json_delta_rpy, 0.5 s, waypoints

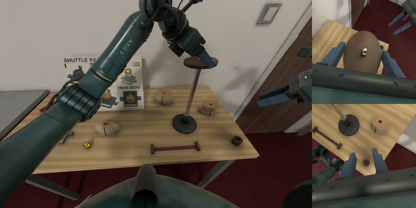R 388 -394 234, 40 41 -82, 70 -71 -1, 36. L 482 -181 346, 16 -75 -65, -98 -20 -1, 83. Base. Head -4 42. Camera 113 -6 487, 74 -5 -67, -7 -100 0

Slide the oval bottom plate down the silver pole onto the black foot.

{"right": {"position": {"x": 0.0, "y": 0.0, "z": 0.1}}, "left": {"position": {"x": 0.3, "y": 0.1, "z": -185.6}, "grip": 0.66}, "base": {"forward": -0.1, "left": 0.0, "turn_left": 0.0}}
